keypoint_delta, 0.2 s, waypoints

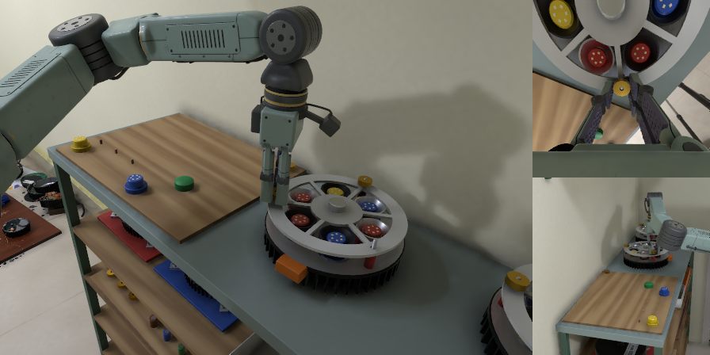R 40 331 536, 0 100 0, -26 0 -97, 25. Base. Camera 433, 3 50 86, 100 -7 0

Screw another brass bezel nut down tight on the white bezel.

R499500499517500486486500513 B500500500
